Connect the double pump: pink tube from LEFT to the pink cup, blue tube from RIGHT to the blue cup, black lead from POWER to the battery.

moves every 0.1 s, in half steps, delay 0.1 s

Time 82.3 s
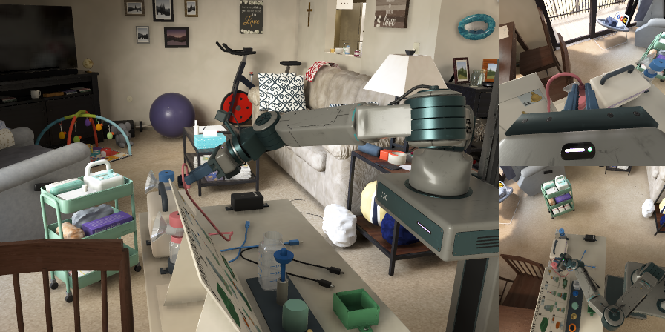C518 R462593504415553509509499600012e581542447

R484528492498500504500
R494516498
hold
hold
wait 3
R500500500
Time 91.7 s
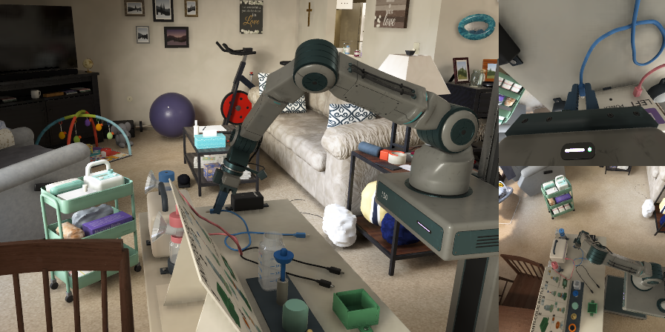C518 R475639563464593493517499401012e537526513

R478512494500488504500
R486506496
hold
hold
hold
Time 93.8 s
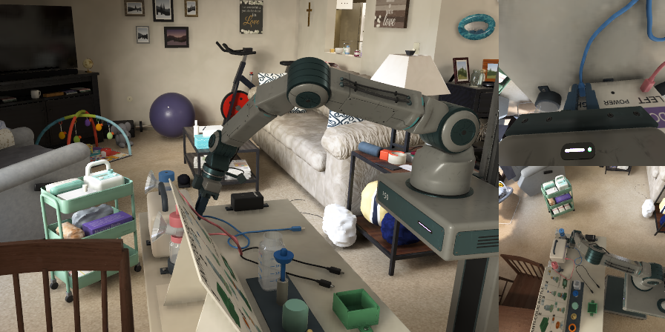C518 R461642560466594490527500404013e533537516

R476498493
R478498494
R490498498
R500500500
R502500500
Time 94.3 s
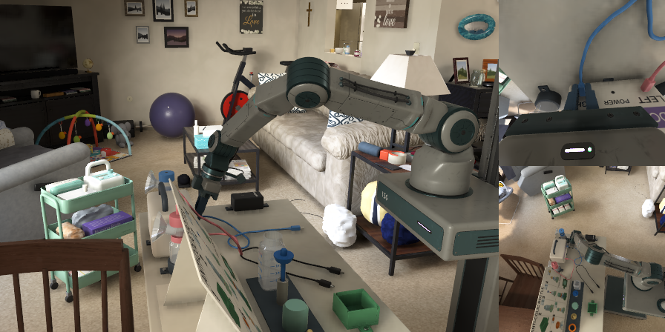C518 R461642560465593491526500404012e533536515

R502498502
hold
hold
R502498500500500500520
hold
hold
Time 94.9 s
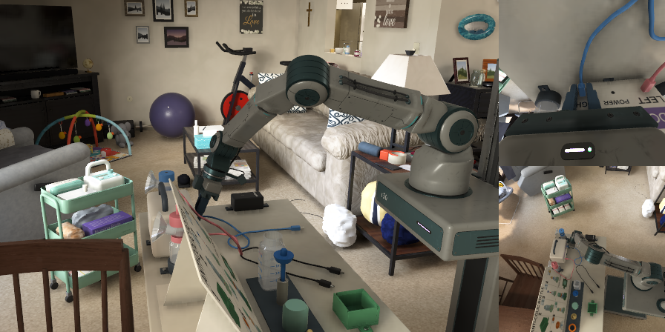C518 R461642560464593491526500404031e533535516

hold
R506488502
R518468502e510474492
R534450503496512496500e518458482
R550442499488536486500e523454474
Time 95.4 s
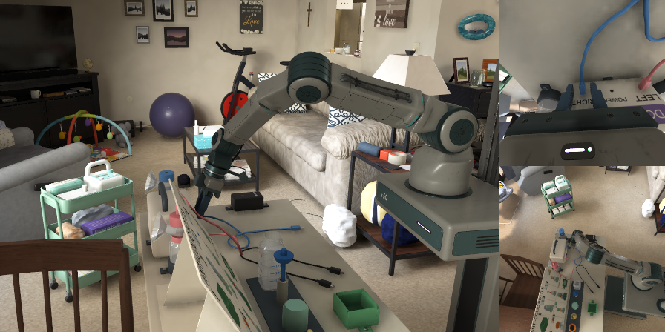C518 R463639560464593491526500403032e534532515

R560448499482558478500e525460467
R564462497483572472500e521476462
R564474495483582470500e515490458
R562480493487586470500e511500458
R562486495491586470500e507510460
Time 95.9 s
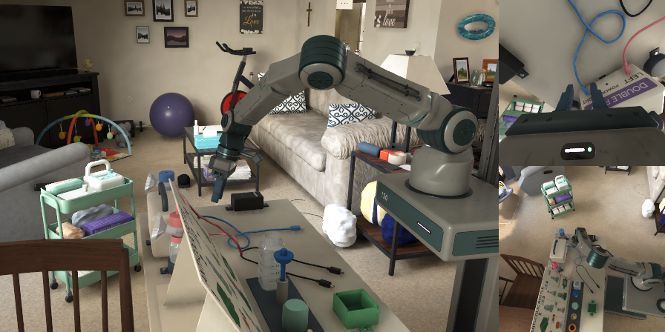C518 R478627560477597493474487404032e540524507

R558492495493586470500e505518462
R558496497497588472500e503524464
R556500497501588472500e501528466
R556502497507588474500e499534466
R554506499511588474500e499538466
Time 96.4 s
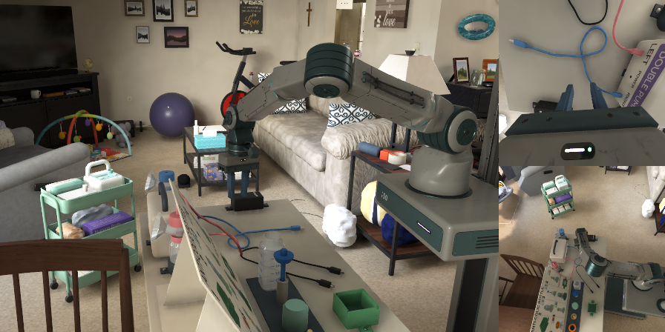C518 R493625559499600498412498453032e541528497

R554510499513588474500e497544470
R554514499517588476500e497550470
R552516497520586478500e499552468
R554518497524586479500e499556470
R556520499528584479500e501560470
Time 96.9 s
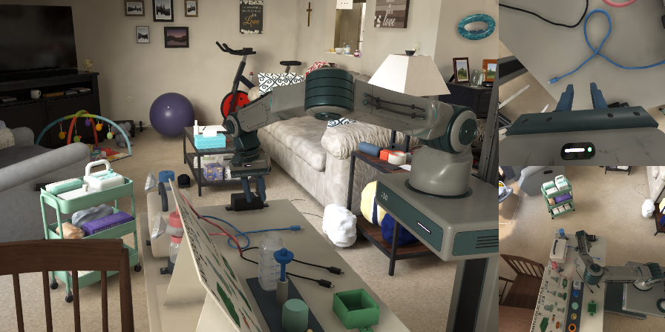C518 R507628558521598503407519531032e541539488

R558524499532584479500e501562474
R558526497534580481500e503562476
R558528499536574483500e505566476
R556530501534564487500e506560478
R550528501530552489500e506556484
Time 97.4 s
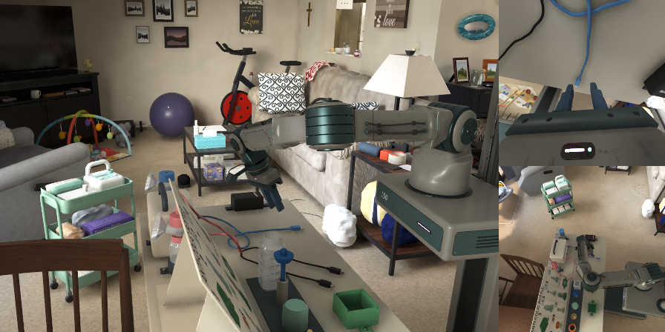C518 R522634558542591507456513589032e541556481

R540524503520536492500
R530520503510516496500
R520512502
R510506500
hold
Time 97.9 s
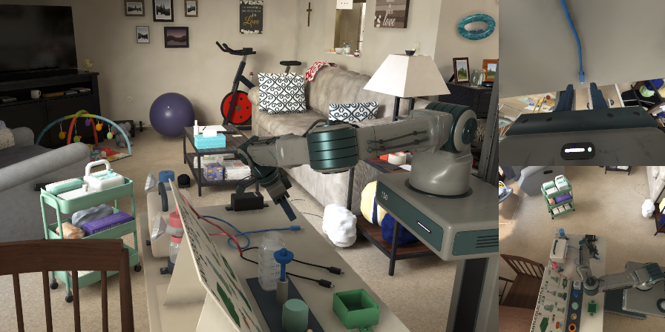C518 R532639558549587509482500598032e543564478

hold
hold
R506518502500504500500
R512538502500508500500
R512544502
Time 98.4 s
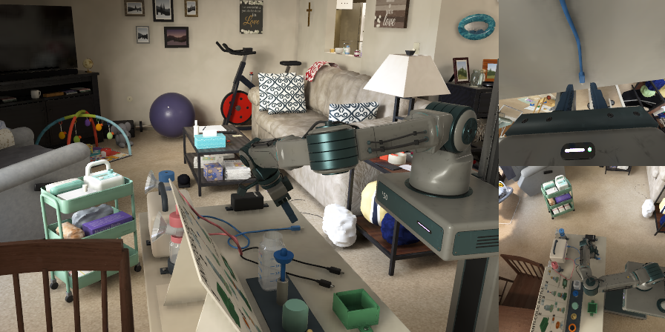C518 R533642559549587508484500599032e543565478

R506536500500504500500
R502526500
R500518500e500518502
hold
hold
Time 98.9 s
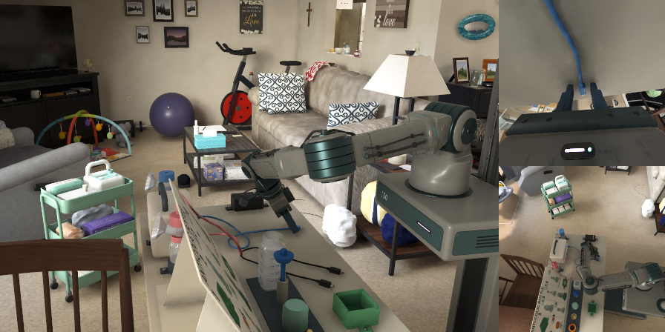C518 R534649559550586507487500599032e542570480

R500504500500500500468
hold
hold
hold
R498500500
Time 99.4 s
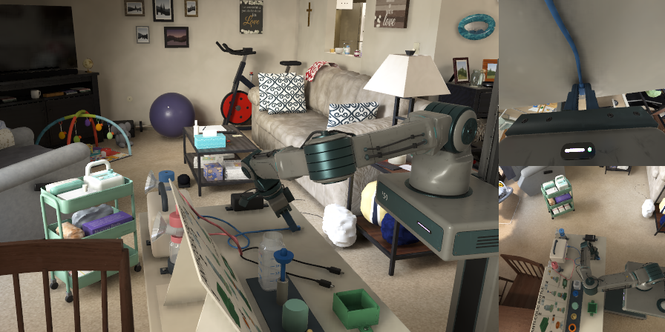C518 R534649559550587507487500599012e542570480

R492480502500500502500
R480454502502500506500
R460426503510504516500
R440410507517508526500e514452478
R424404510521510534500e519454474
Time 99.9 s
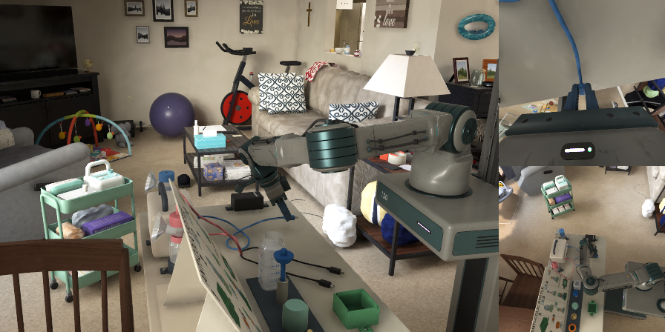C518 R528638559543590510489494599012e542564479

R414406514523512541500e516456480
R406410516523514549500e516456482
R404416520523514553500e516468482
R400418520521516556500e516476482
R396422522519516560500e512480488
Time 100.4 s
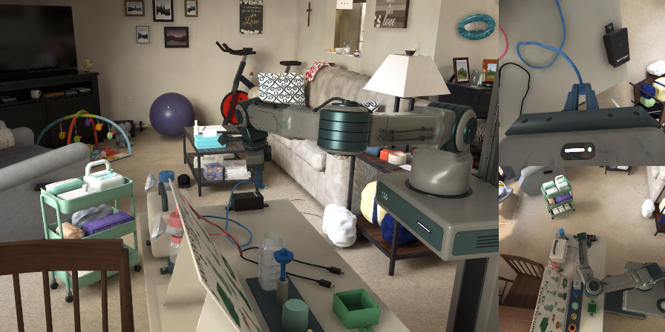C518 R505615563506596526507473596012e547553474

R393424524515516562500e510484490
R389430526513516564500e506490494
R385436528511514564500e498496504
R381444529509512564500e490506512
R377454531505510562500e482514522
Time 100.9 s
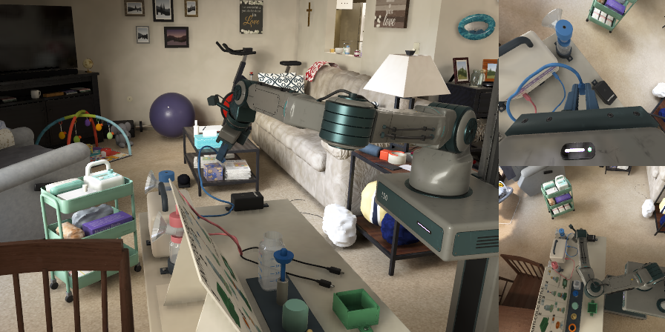C518 R476596570460583539536475590012e548549473

R375468531501508560500e475524529
R377490531499506554500e471540535
R387510528499504546500e467550543
R409528522499502534500e473556537
R436538519499500526500e477558534
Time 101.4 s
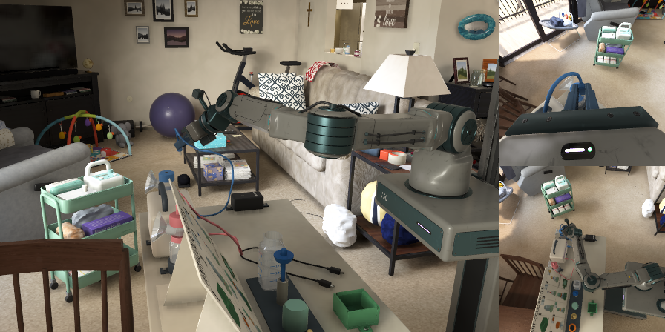C518 R445592577429556543549495587012e541556481

R462538513500500514500e486542522
R480532508
R492518504
R498508502
hold
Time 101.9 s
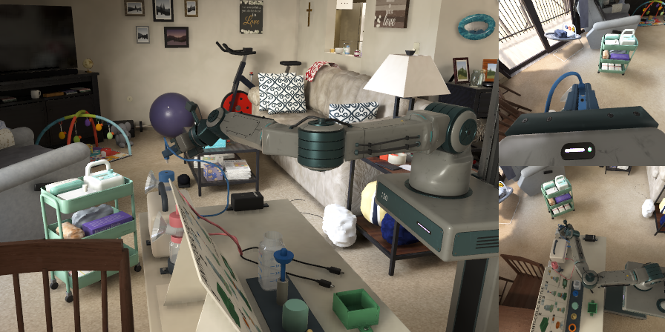C518 R438599579425550543550500587012e538565487

hold
hold
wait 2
R500520496502500504500
R500536492502500506500
R498536494502500504500e504542496
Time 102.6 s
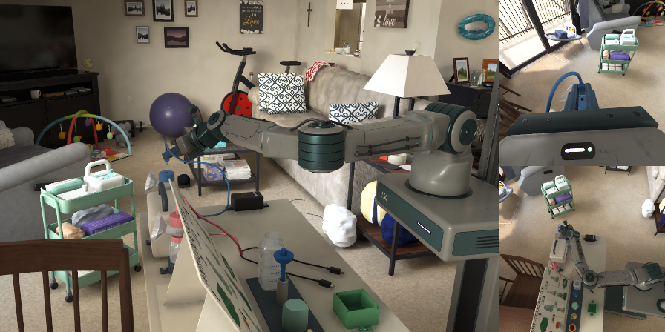C518 R438602579424549543550500587012e538566486

R496520500e500528504
R494518504e498520508
R492522506e498514508
R494522504e500512504
R496524502e498512506
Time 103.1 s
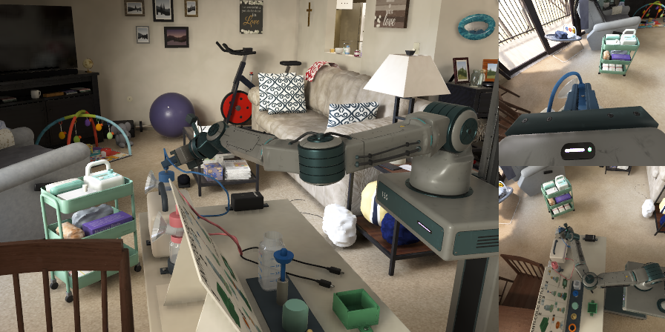C518 R437607579424547544550500587012e538573487

R496530500
R498538500
R498538500
R498532500
hold
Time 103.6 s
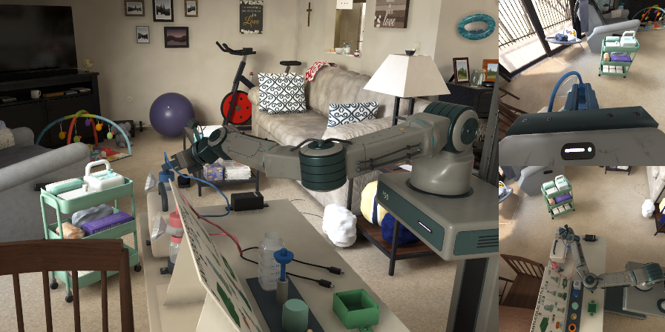C518 R437609579422545545550500587012e539577486

hold
R500514502
R502500502
R502496502
hold
R502496500500500500500
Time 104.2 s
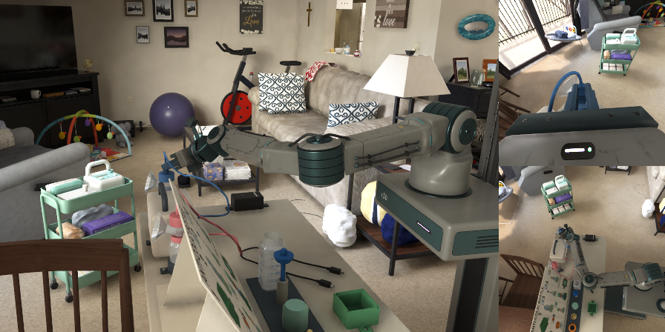C518 R437609579424548544550500587012e539574486

hold
hold
R502496500500500500520
hold
hold
R500502500
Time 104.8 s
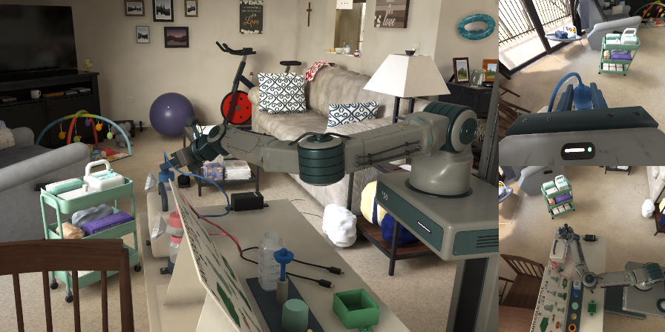C518 R437608579423547543549500587032e538573487

R504500498
R518490490e508502484
R536478479e519496464
R557466465500500498500e531486445
R575458456498500496500e542470431
R589456450496500492500e546454431
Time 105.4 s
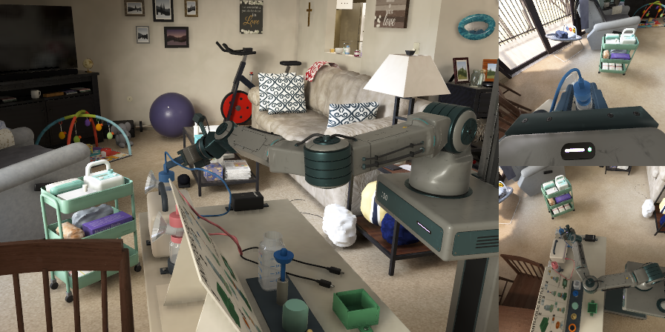C518 R444604575424548543549500587032e542572480

R595458446492500488500e550440429
R597462442490500486500e555432435
R599472440490502484500e563432435
R595480440492502484500e565440443
R587488444492500486500e563450451
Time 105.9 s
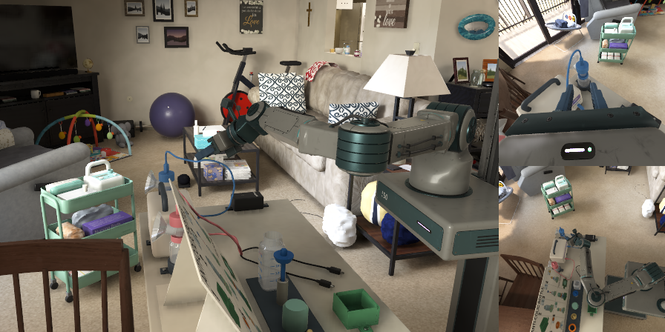C518 R469594561429557540550501587032e556558462

R575494454494500490500e559464457
R561498463496500492500e551474465
R543500475e534486479
R526500485e522494486
R512500492e510496496
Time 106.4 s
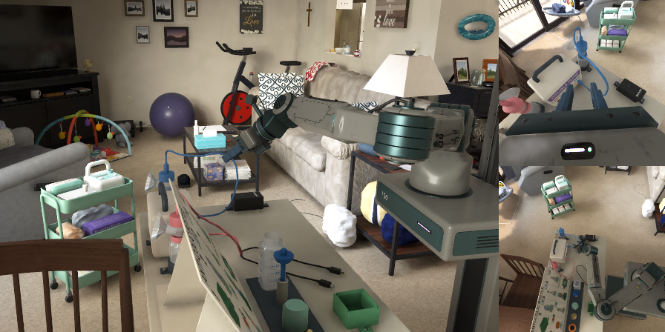C518 R487592549433564538549500587032e570550452

R504500498e504498498
hold
hold
hold
hold
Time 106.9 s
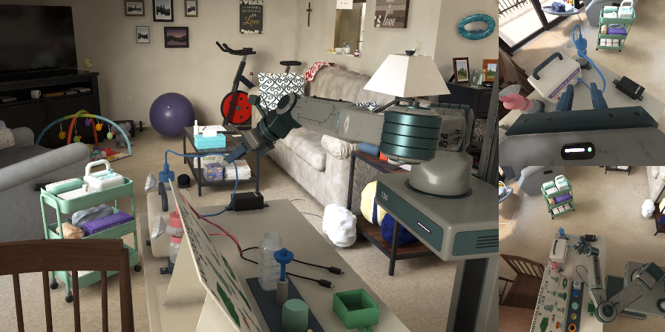C518 R488592548434565538550500587032e572550451

hold
R516512486496500494500
R537528471490500486500e522482490
R559542455485500474500e532468487
R573554446481500464500e534456491
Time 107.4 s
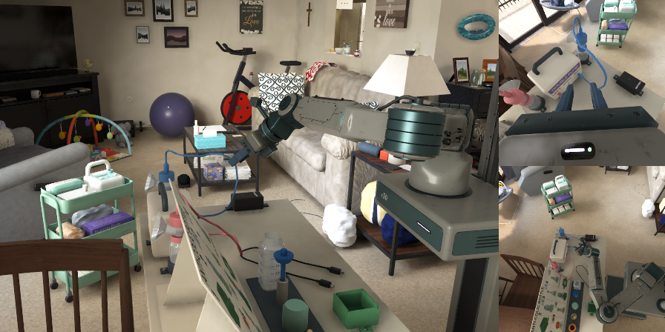C518 R492595546437569536550501587032e574548450

R583562438475500453500e526448499
R587566434471500447500e514450506
R590566432467500443500e498458516
R590564432467500441500e486468522
R587562434467500439500e473480523
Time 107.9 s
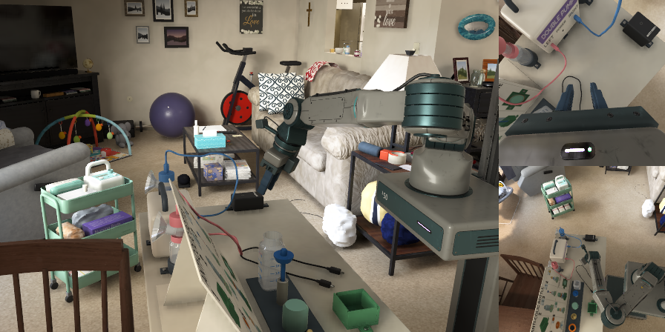C518 R513611530470594517550500587032e580536449

R587562434467498439500e465492523
R587564434467498443500e461502523
R587562434467500445500e462512519
R583560438471500451500
R577556444477500459500
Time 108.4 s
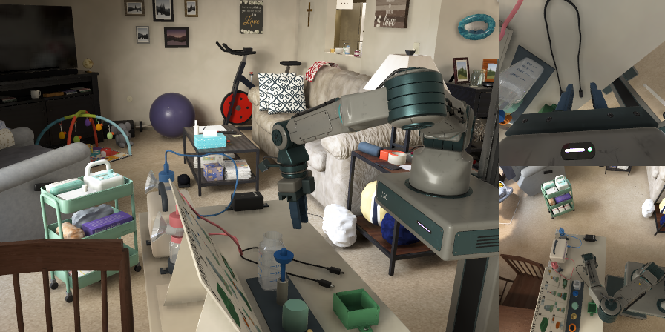C518 R535627512520597489549500587032e572535454

R565548453483500470500
R551538465486500478500
R535528477492500488500
R522518486e506512492
R512510492e508510492
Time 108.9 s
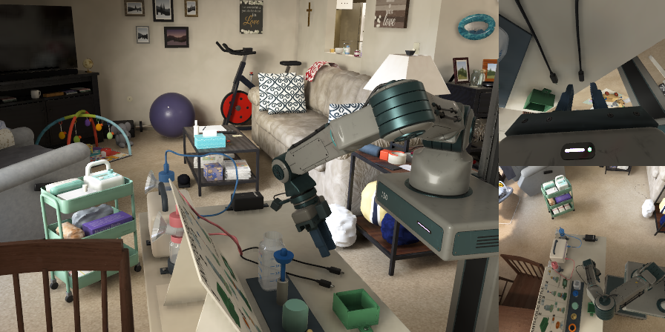C518 R551638501544587476549500587032e568540455

Re502506498
R500500500
hold
R500502500
R502520498
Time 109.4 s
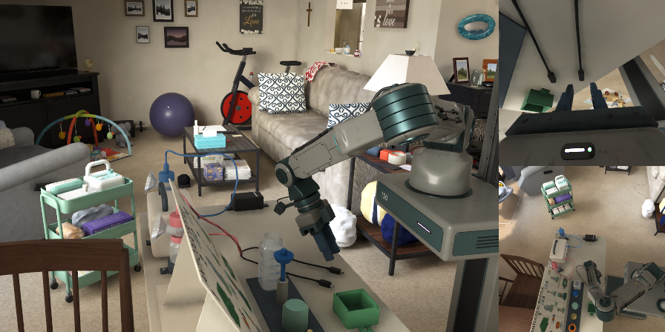C518 R552640500544587476549500587032e570541454

R504538498500502500500
R502542498
R500536500e490530500
R500526500e494524500
R502516500e498516498
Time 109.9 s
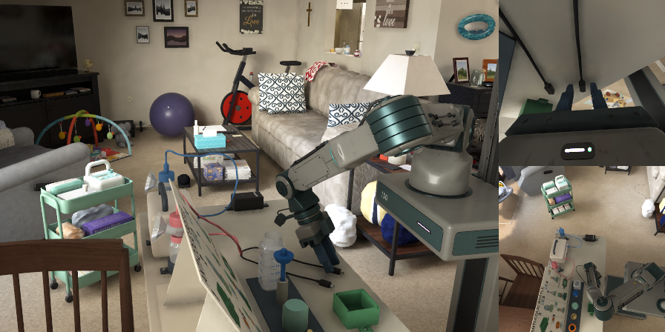C518 R553648500544587475549500587032e568547454

R500508500
hold
hold
R500504500500500500468
hold
hold
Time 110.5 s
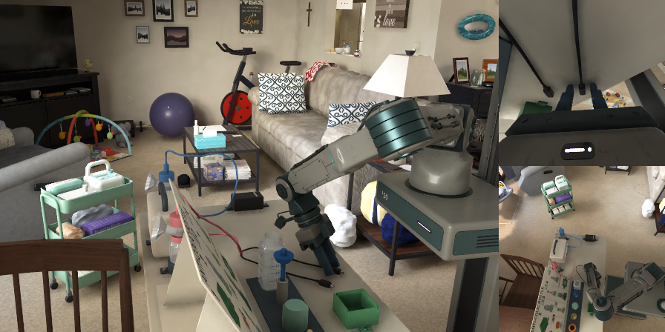C518 R553649500544587475550500587032e567549454

hold
R500500500
R498482510498496502500
R495462524494488508500
R493450548486468520500
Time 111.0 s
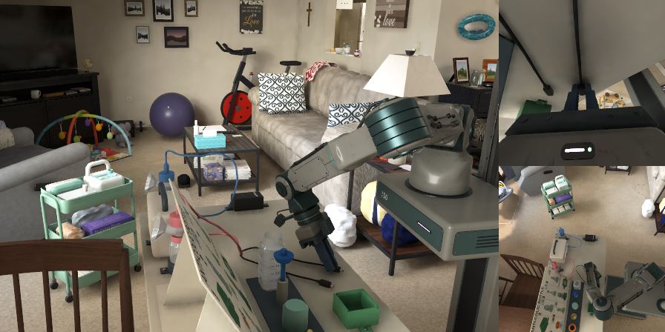C518 R552647501543587475548501588012e567548454

R491454568477448530500e477460530
R486464580473434535500e467466537
R482474580475428539500e463470545
R474480575477424542500e463470547
R468484569479420542500e463472551
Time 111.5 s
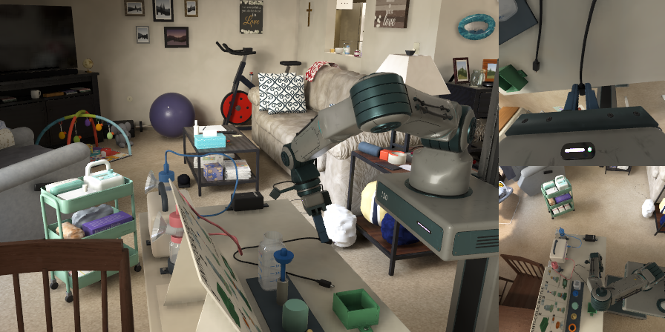C518 R549637519529593476494527596012e561538463

R463488563483420542500e467476547
R457490559485420542500e469478545
R451492551489418542500e475480539
R447494545493416542500e479482538
R443494539497416542500e483486534
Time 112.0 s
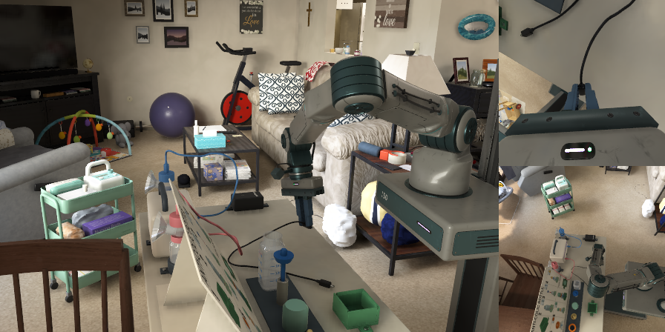C518 R538635535511597477423523560012e552531475

R443494535499416542500e483488532
R441494533503416540500e485492528
R439496531507416540500e485496526
R437496527509416538500e488498520
R437496525513416538500e488504518
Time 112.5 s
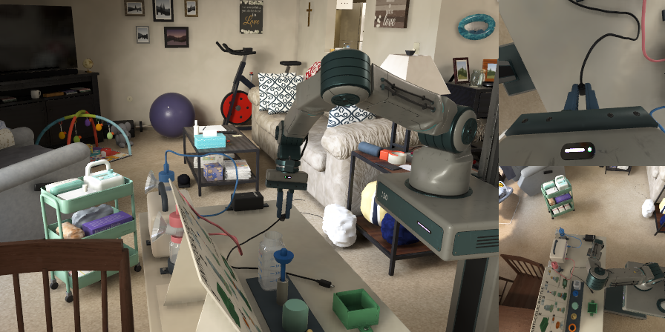C518 R522633543491598480401489489012e548529483

R435496523517418538500e488512516
R434498521519418538500e488516510
R430504512523418539500e488524504
R428510506527420537500e490532494
R426514502529422537500e488542494
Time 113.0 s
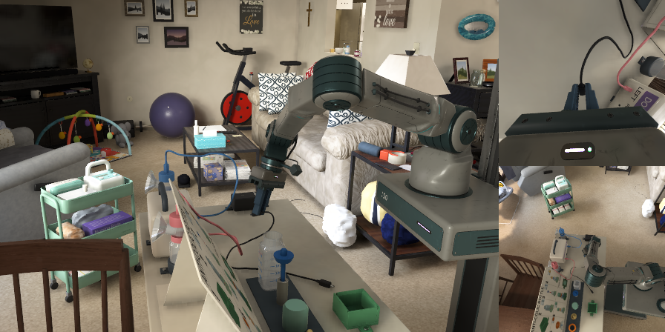C518 R505633548473595482444469423012e544532486

R422516500531424535500e488548492
R420520498535426533500e490556488
R420522496535432531500e492558486
R428520494531444527500e492558492
R438518495524458521500e494548494
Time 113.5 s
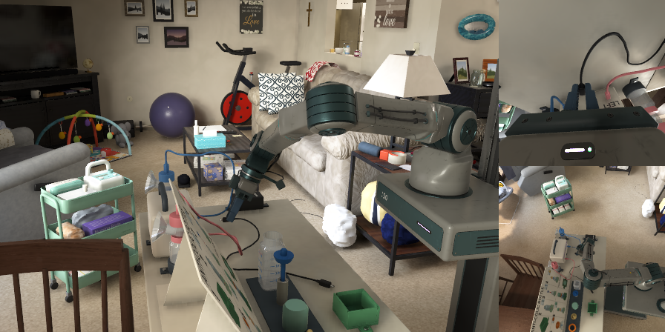C518 R484638548456589486511490401012e541545484

R452516493514476512500
R466512493506490506500
R484508498
hold
R500500500
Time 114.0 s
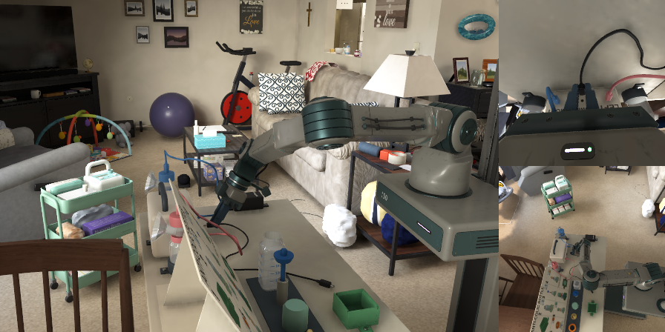C518 R475642547452586487526500404012e540553484

hold
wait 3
R482494500
R466492497
R466494495
R478502496
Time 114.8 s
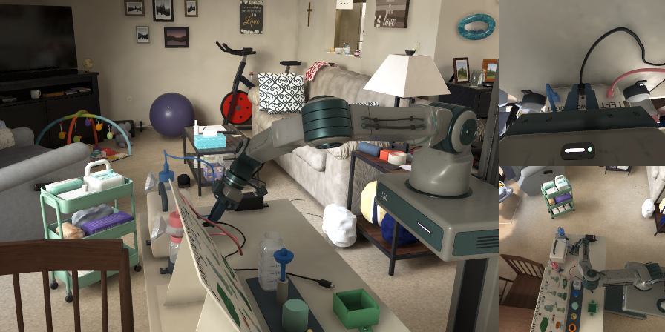C518 R472641546452586487526500403012e540552485

R482506496
R480510496
R484506498
R482504498
R472502493e498514500
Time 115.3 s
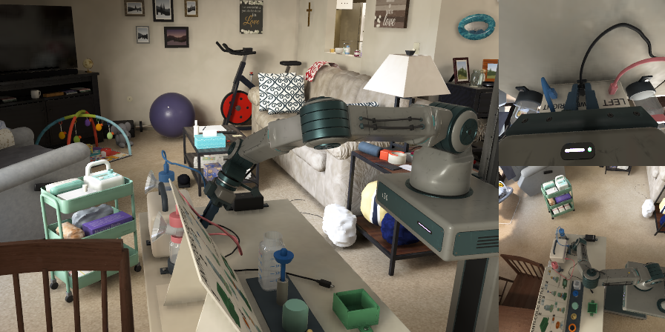C518 R467641545452587487526500404012e539553486

R466500491e498510502
R470500493e498508502
R472500493e500504500
hold
hold
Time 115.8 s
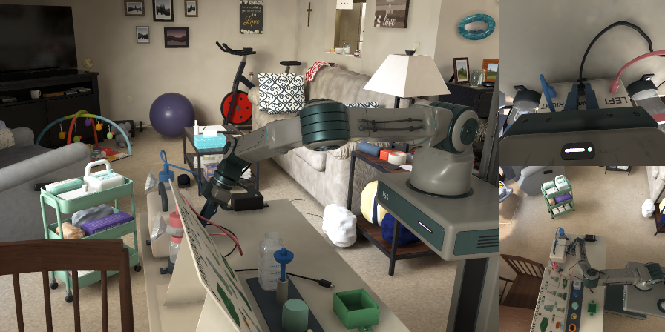C518 R466641545454588487526499404012e538555487

hold
R490500498
R500500502
R504498504
hold
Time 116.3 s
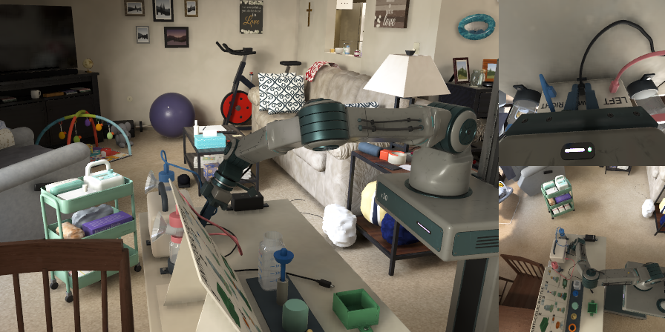C518 R465641545452587487526500404012e539554486

R502498502
hold
R502498502500500500520
hold
hold
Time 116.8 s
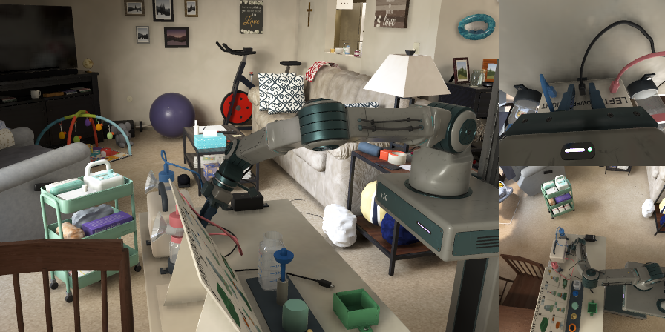C518 R466641545452587487526500403032e539554486

R500500498
R502498498
R518480496
R536458493
R560442479494510498500e531446463
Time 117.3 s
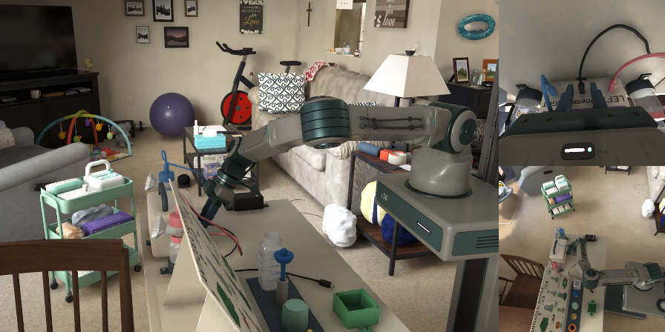C518 R468639545452587487526500403032e539553486

R577438466486524492500e543432455
R581446456474546481500e549422457
R577456454467566475500e551420469
R569466455463578471500e549426475
R565470457463582469500e546434481
